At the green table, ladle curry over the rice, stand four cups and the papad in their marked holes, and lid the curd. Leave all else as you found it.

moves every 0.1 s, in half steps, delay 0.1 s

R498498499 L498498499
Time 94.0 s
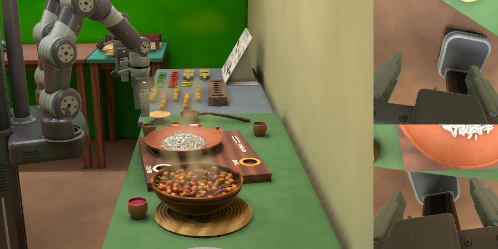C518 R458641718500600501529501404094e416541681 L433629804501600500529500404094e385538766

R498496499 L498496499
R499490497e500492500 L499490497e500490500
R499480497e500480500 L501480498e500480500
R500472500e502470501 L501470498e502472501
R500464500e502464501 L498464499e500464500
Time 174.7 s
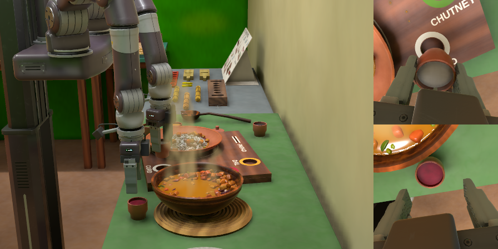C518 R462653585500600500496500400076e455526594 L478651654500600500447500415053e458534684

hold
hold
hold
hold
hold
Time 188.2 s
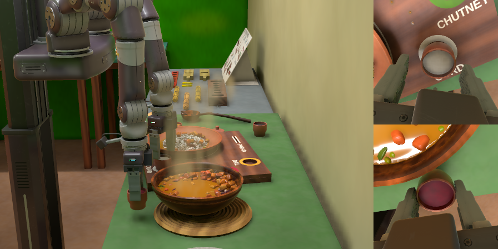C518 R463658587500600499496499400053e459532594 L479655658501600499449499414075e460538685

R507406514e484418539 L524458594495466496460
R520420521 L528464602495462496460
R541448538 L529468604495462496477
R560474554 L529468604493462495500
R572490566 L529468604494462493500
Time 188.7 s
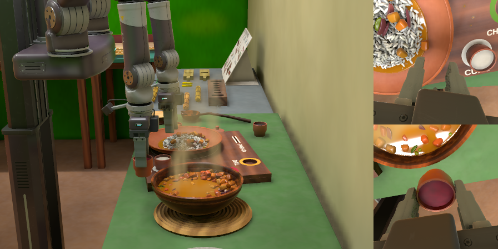C518 R470638593500600500496499400053e458512603 L486645683506600495478496403022e468522697

R577496570 L529466604494462493500
R577498572 L526468606494462493500
R577498572 L524470607494462493500
R578498573 L514478605490466492500
R578498573 L498488601485472490500
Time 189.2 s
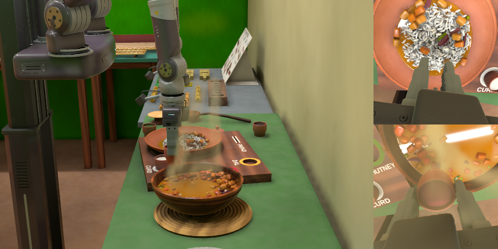C518 R490638611499600499496499400053e471512620 L493637709514599491511490401022e475512717

R580498574 L479500599477476487500
R581498572 L465508596474480485500
R578500573 L457512595470482484500
R577506570 L454514592469484485500
R574520567 L455514590467484485500
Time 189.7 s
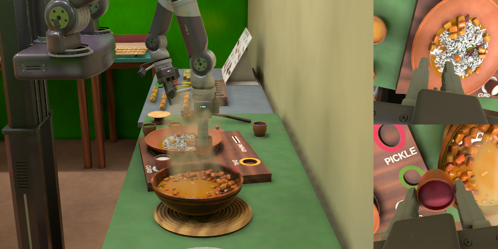C518 R511638630499600500496500400053e481516636 L486638735529592473527465410022e482516747

R571534563 L455514590467482485500
R567546559 L456512592468482483500
R558552554 L458512593470482484500
R536536534 L456512592470482484500
L454512592469484485500
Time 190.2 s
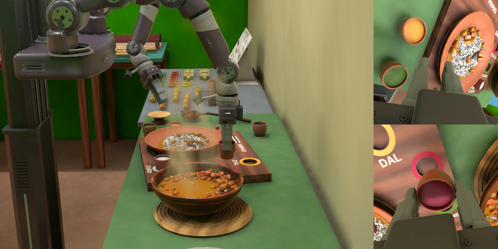C518 R528649646499600500496500400053e489532648 L475642759547575454532437429022e465532800

L454514593469484485500
R499498497 L455514594471484486500
L457514595471484486500
L458514593469484485500
L458514593469484485500
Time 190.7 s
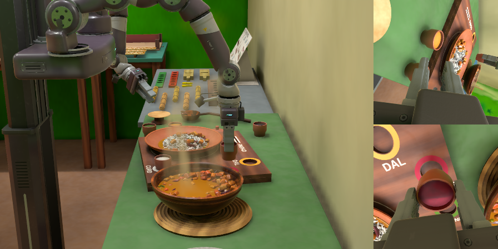C518 R529650647500600500496500400053e490534649 L463645784565552444529415455022e428546825

L457514595469482485500
L457514595469482485500
L460512587471484486500
L474506554481490492500
L492500520
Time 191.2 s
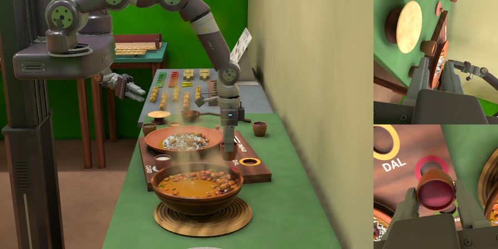C518 R529650647500600500496500400053e490534649 L451649808578526443521404484022e408566825

hold
hold
hold
hold
R497496497
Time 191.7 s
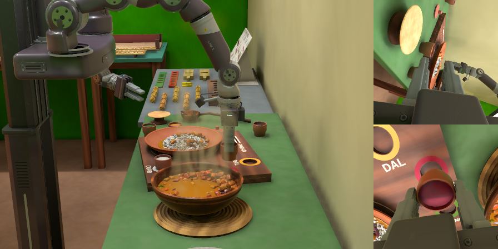C518 R529650646500600500496500400053e490534649 L451649809578526443521403485022e407568825

hold
hold
R499498497
hold
hold
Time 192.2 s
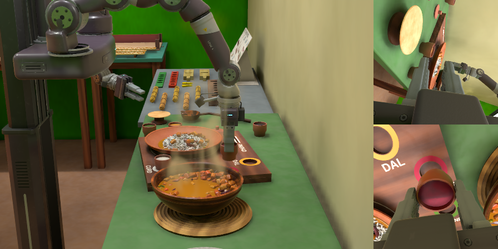C518 R529650646500600500496500400053e490534648 L451649809578526443521403485022e407568825

hold
R495524507
R493548512498502499500
R494550510
R498536506
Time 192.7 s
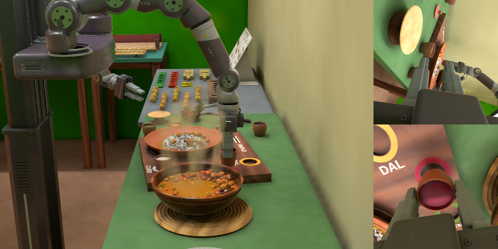C518 R528656648500600499496499400053e490539650 L451649809578526443521403485022e407568825

R499528502
R498524499
R497518497
R499510497500500500521
hold
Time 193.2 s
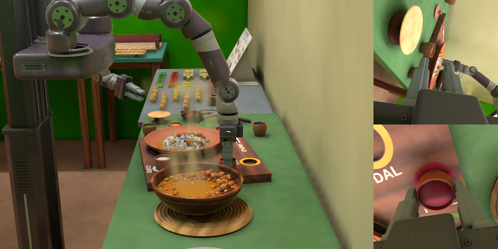C518 R528664648500600499496499400055e491546650 L451649809578526443521403485022e407568825

hold
hold
hold
hold
hold
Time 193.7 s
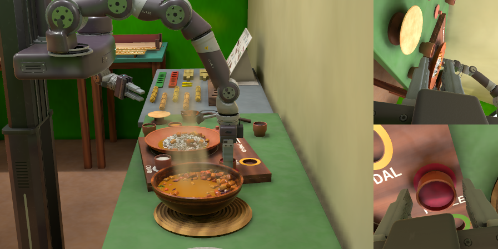C518 R528664648500600499496499400074e491547650 L451649809578526443521403485022e407568825

hold
R498454499
R495412502501498498503
R489422521502490496500
R479458547502484496500
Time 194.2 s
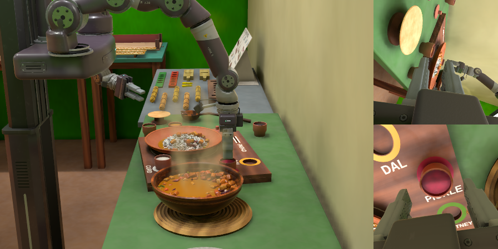C518 R528653649501600499497499400077e490538650 L451649809578526443521403485022e407568825

R471486572502484496500
R467496588502486496500
R462500595502488496500
R461498596503488497500
R461498596503490497500
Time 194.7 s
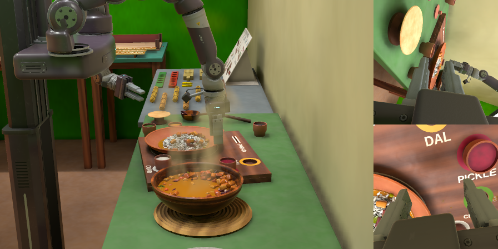C518 R520650671505600500510500401077e487530664 L451649809578526443521403485022e407568825

R461500596502490496500
R461500596502488496500
R463498597503488497500
R461498596503488497500
R461498596502488496500
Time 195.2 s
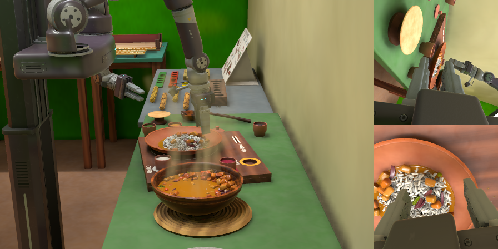C518 R510650696508600502520500402077e481528682 L451649809578526443521403485022e407568825

R463500597502490496500
R463500597502490496500
R463498597503488497500
R462498595503488497500
R462500595502488496500
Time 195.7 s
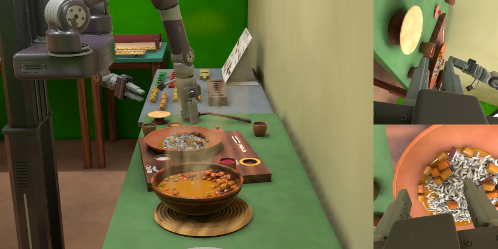C518 R500650722511599504530500405077e472529699 L451649809578526443521403485022e407568825

R463500597502488496500
R463498597503490497500
R464500595503488497500
R464508593502486494500
R470514585502484494500
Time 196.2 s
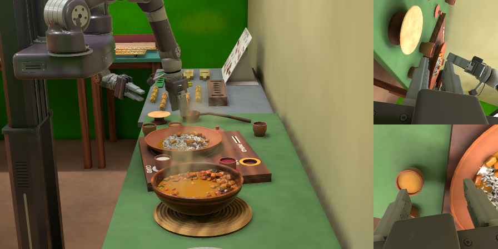C518 R490651748514599506540500409077e460534713 L451649809578526443521403485022e407568825

R479512552502488496500
hold
R500498500
R502498496502500501500
hold
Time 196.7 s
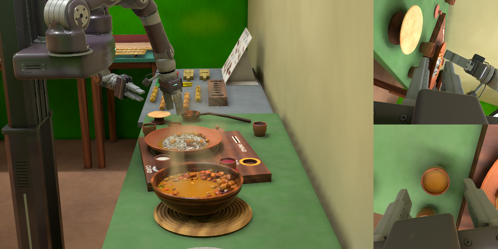C518 R486653758516599507546499411077e455539719 L451649809578526443521403485022e407567825

hold
hold
hold
hold
R502500496
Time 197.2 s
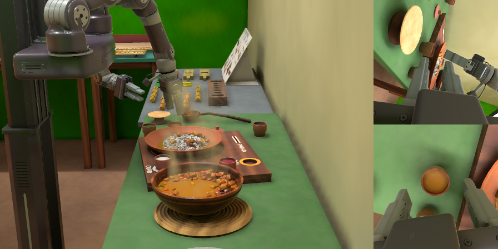C518 R486653758515599508546500411077e455539719 L451649809578526443521403485022e407568825

hold
hold
hold
hold
hold
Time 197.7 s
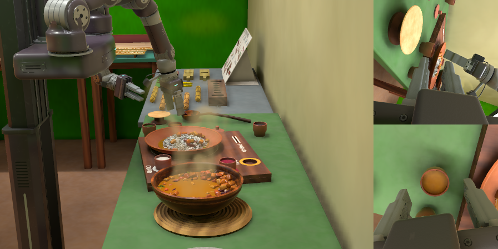C518 R486653757515599508546500411077e455539719 L451649809578526443521403485022e407568825

hold
hold
hold
hold
hold
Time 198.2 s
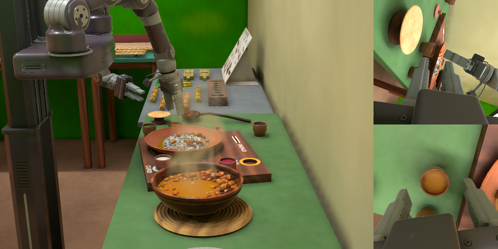C518 R486653757515599508546500411077e455539719 L451649809578526443521403485022e407568825

hold
hold
hold
hold
hold
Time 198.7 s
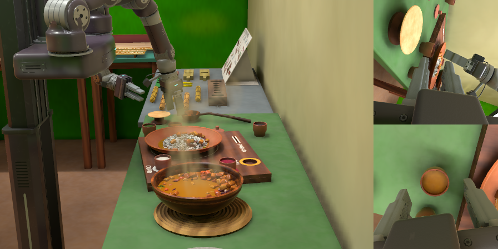C518 R486653757515599508546500411077e455539719 L451649809578526443521403485022e407568825

hold
hold
hold
hold
hold
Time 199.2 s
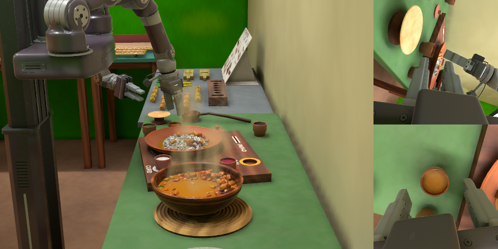C518 R486653757515599508546500411077e455539719 L451649809578526443521403485022e407568825

hold
hold
hold
hold
hold
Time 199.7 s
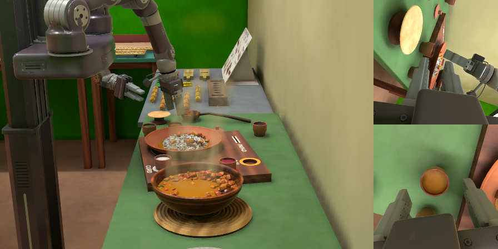C518 R486653757515599508546500411077e455539719 L451649809578526443521403485022e407568825

hold
hold
hold
hold
hold
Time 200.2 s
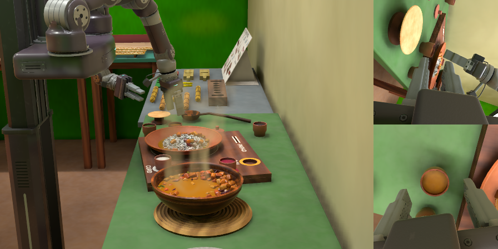C518 R486653757515599508546500411077e455539719 L451649809578526443521403485022e407568825

hold
hold
hold
hold
hold
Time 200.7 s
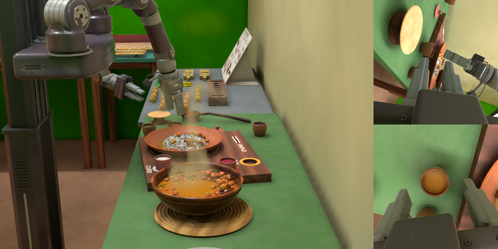C518 R486653757515599508546500411077e455539719 L451649809578526443521403485022e407568825

hold
hold
hold
hold
hold
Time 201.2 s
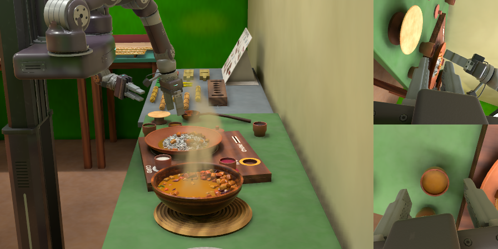C518 R486653757515599508546500411077e455539719 L451649809578526443521403485022e407568825

hold
hold
R493526497
R488554497
R492566499
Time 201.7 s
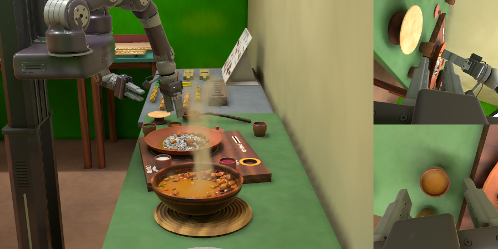C518 R485657757515599507546499411077e455541719 L451649809578526443521403485022e407567825

R499556502
R502538501
R503520499
hold
R499502497
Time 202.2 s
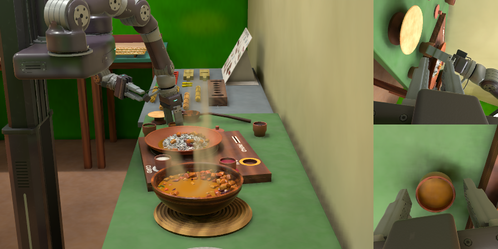C518 R486668758515599507546499411077e455553719 L451649809578526443521403485022e407567825

hold
R498498499502500501470
hold
R499498497
hold
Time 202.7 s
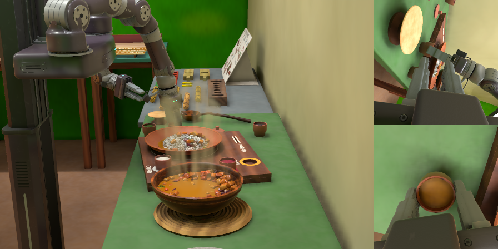C518 R485668758515599508546500411052e455553719 L451649809578526443521403485022e407568825

hold
hold
R499492497
R499462497
R501426498
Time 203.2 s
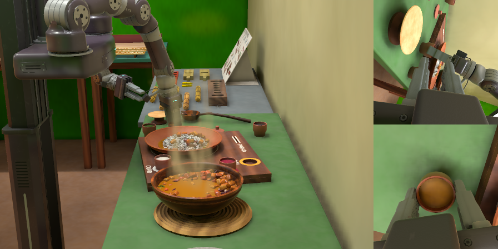C518 R485667757515599508546500411052e455553719 L451649809578526443521403485022e407568825

R501404498500504500500
R504404491498508499500
R518426471498512499500
R535456445500514500500
R548480424499514502500
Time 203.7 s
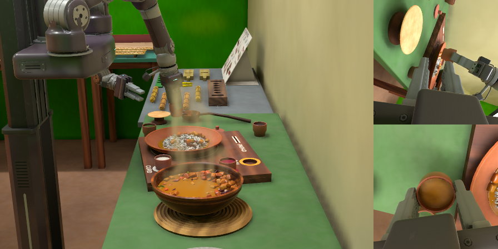C518 R488646754516598507541500409052e455533717 L451649809578526443521403485022e407568825

R556492415500514500500
R558498411498512499500e548486461 Le499502502
R557498413498512499500
R558498411498514499500
R557498413500514500500
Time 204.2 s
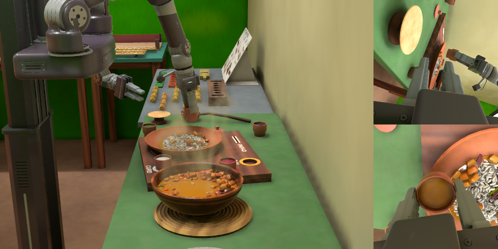C518 R503645732516599505530500404052e467527706 L451649809578526443521403485022e407567825

R558498411500514500500
R558498411500512500500
R558498411498512499500
R559498412498514499500
R559498412498514499500
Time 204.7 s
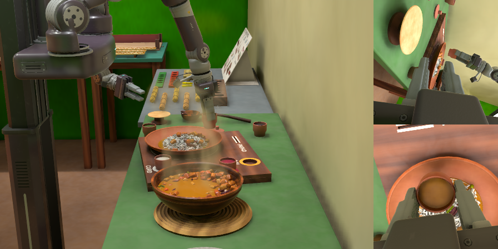C518 R519645709517599503518500402052e478527691 L451649809578526443521403485022e407568825

R557498413501512498500
R557498413501512498500
R557498413498514499500
R559502414498514499500
R556512415498514499500
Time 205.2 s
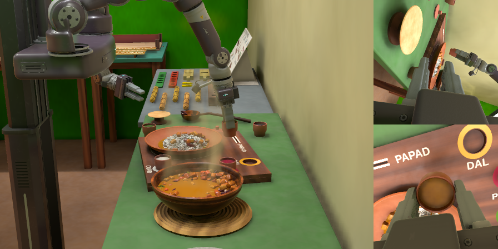C518 R534645686517599501506500400052e486530676 L451649809578526443521403485022e407568825

R556518415501514498500
R552522420501512498500
R531514450499508497500
R512504481
hold
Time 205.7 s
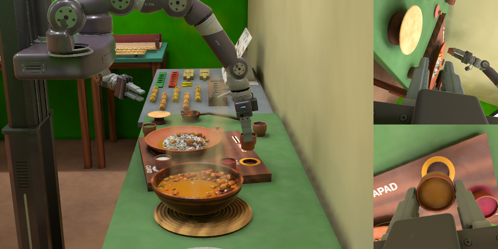C518 R546650668517598499496500400052e491540663 L451649809578526444521403485022e407568825

hold
hold
hold
L499498497
R500512496
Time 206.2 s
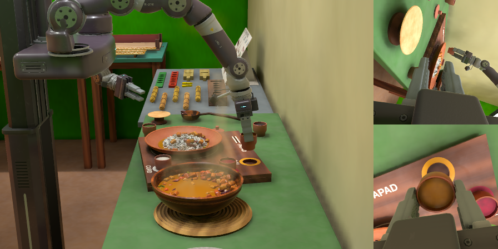C518 R546650669518598499496500400052e491540663 L451649809578526443521403485022e407568825

R505538493
R506550491
R503544493502500501500
R502532494
R499526497
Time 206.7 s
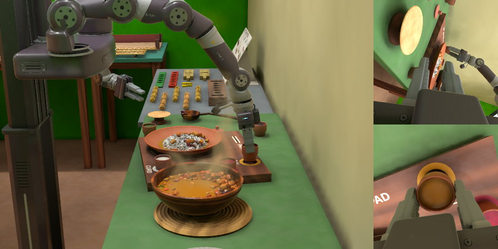C518 R548660667517599500496500400052e491550662 L451649809578526443521403485022e407568825

R498520499
R498512499
R496508498500500500522
hold
hold
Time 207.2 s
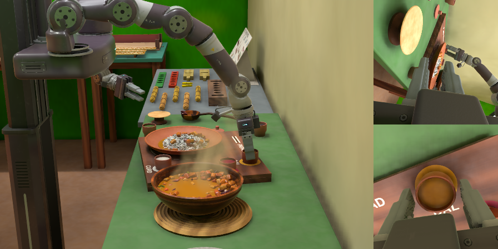C518 R547664667517599500496500400075e491555662 L451649809578526443521403485022e407568825

R501498498
hold
hold
hold
hold
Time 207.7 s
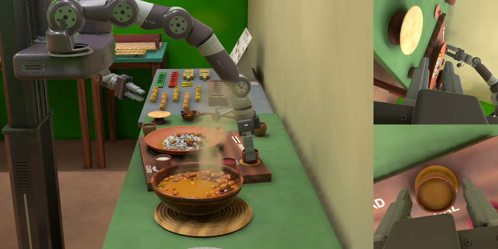C518 R548664667517599500496500400074e491556662 L451649809578526443521403485022e407568825

hold
R496498498
hold
hold
hold
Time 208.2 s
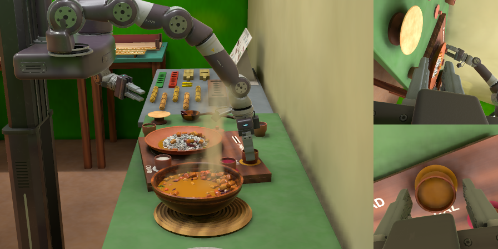C518 R547664667517599500496500400074e491556662 L451649809578526443521403485022e407568825

hold
hold
R494452500
R486412503500498500500
R469422524499494502500
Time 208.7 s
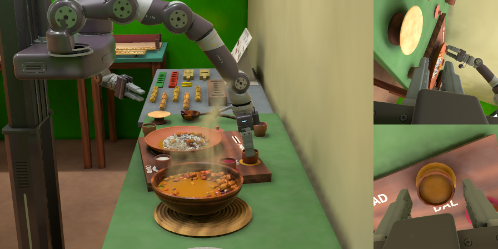C518 R547658668517599500496500400074e491552662 L451649809578526443521403485022e407568825

R447458545500492506500
R435482564500492506500
R428494572500492506500
R424500577500492506500
R424500577500494504500
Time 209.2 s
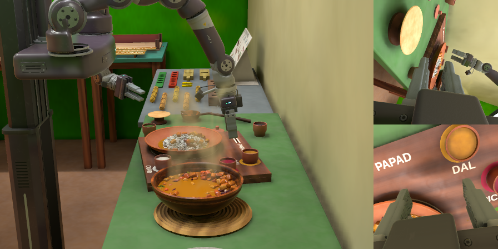C518 R532650682513599500503499400074e488535671 L451649809578526443521403485022e407568825

R424498577500494504500
R422498576500494504500
R422498574500494504500
R422498576500494504500
R424498577502494505500
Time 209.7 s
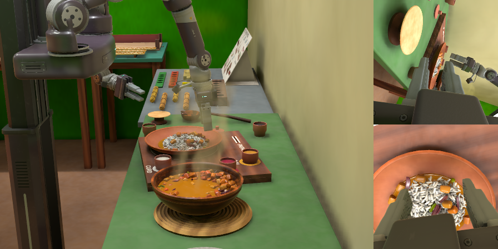C518 R512650702510599500508499400074e480530686 L451649809578526443521403485022e407568825

R422500576501494507500
R424500575500494504500
R424500577500494504500
R424498577500494504500
R424498577500494504500
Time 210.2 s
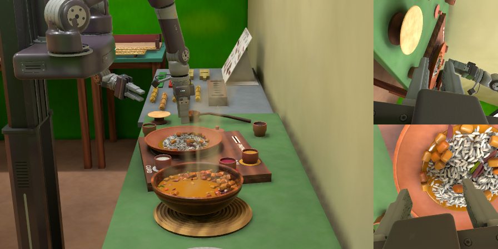C518 R492650723506600500514499401074e469528702 L451649809578526443521403485022e407568825

R424498575502494505500
R424500575502494505500
R424502577502494505500
R424504577500494506500
R425508578500494506500
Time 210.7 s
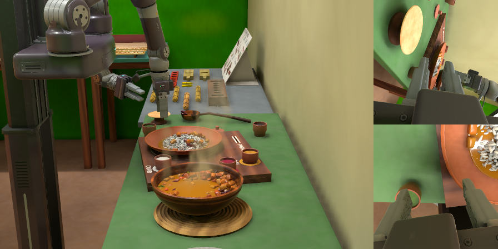C518 R473650743503600500519499402074e455529715 L451649809578526443521403485022e407568825

R430512571500494504500
R454508544503496503500
R481502514
hold
hold
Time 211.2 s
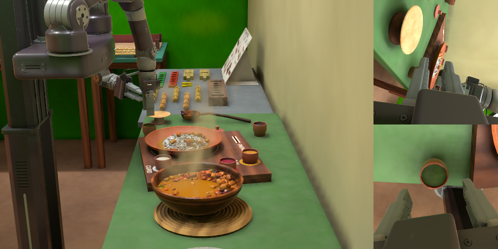C518 R461652755500600500522500402074e446534723 L451649809578526443521403485022e407567825

hold
hold
R500500500
R502500501
hold
